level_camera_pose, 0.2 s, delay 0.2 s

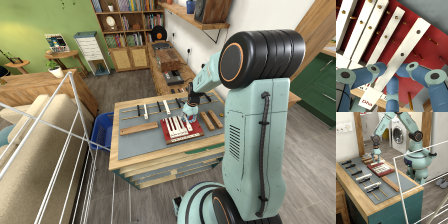R 131 601 459, -4 100 -1, 96 5 26, 14, tips 0 -18 147, 12 8 146, -10 7 146. Base. Head -14 49. Camera 687, 0 75 66, 100 0 0
R533650365496600499596505526014t500500500i500500500m500500500 B500500500 E500500

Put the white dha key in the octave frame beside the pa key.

R533652365496600498596505526000t500506498i500497499m501495499
